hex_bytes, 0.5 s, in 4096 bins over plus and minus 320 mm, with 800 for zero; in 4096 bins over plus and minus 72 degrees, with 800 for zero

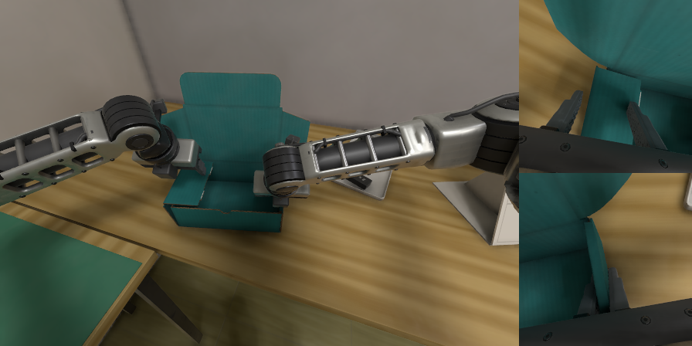R 51 395 352, 6 85 52, 100 -3 -8, 10. L -172 329 368, 4 86 50, 100 0 -7, 63. Base. Head -4 43. Camera 1241, 0 68 73, 100 0 0

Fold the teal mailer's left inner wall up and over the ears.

800800800800800800EAC7A881C88D80582A7FEBBD800800800800800
